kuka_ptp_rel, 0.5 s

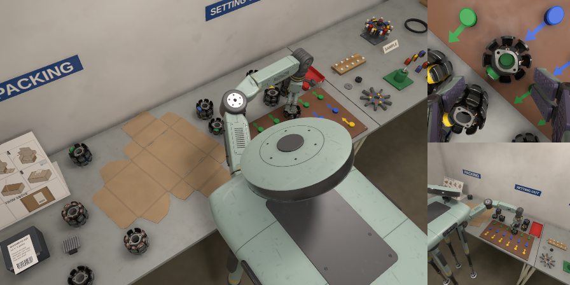R joints 18 106 92 72 74 93 43, 573 -503 88, 0 0 -100, -72 69 0, 93. Torso joints 567. Base. Camera -101 362 1225, 48 -31 -82, -55 -84 0

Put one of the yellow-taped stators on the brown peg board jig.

PTP_REL {A1 1.57, A2 -1.83, A3 1.74, A4 -17.03, A5 2.28, A6 2.03, A7 14.57}
